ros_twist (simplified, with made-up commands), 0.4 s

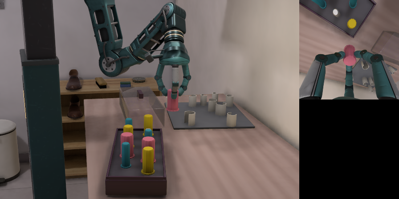R 265 -247 955, 1 0 -100, 30 95 1, 28, tips 0 -21 152, 21 12 152, -19 11 152. Base. Camera -190 -1309 1279, 32 90 -29, 94 -33 1

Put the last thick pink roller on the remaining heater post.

twist: {linear: {x: -0.173, y: -0.113, z: 0.006}, angular: {x: 0.00, y: 0.02, z: -0.66}}
gripper: {position: 0.014}
thumb: {thumb_x: 0.000, thumb_y: 0.000, thumb_z: 0.000}
index: {index_x: 0.000, index_y: 0.000, index_z: 0.000}
middle: {middle_x: 0.000, middle_y: 0.000, middle_z: 0.000}
cmd_vel: {linear: {x: 0.000, y: 0.000}, angular: {z: 0.000}}
